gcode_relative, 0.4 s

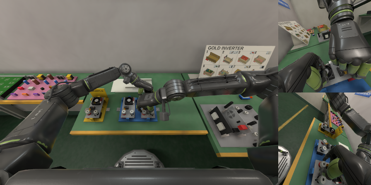R 339 -28 54, 0 -1 -100, 31 95 -1, 13, tips 14 27 124, 16 65 125, 7 44 64, -9 42 56, -22 41 51. L 421 -53 42, -40 -14 -90, -6 99 -13, 0, tips 17 -38 106, 19 -56 108, 6 -44 74, -10 -40 66, -21 -39 60. Base. Head 0 50. Camera 97 0 502, 64 0 -77, 0 -100 0

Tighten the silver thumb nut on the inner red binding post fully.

T1 G91 G1 X-0.2 Y0.8 Z1.0 A-0.1 B0.0 C31.6 S13.0
T1 M100 (thumb) 0.9 0.7 -0.1
T1 M100 (middle) -1.0 -1.1 8.3
T1 M100 (ring) 0.2 -0.2 5.2
T1 M100 (little) -0.3 -0.4 5.7
T2 G91 G1 X0.0 Y0.0 Z0.0 A0.0 B0.0 C0.0 S2.1
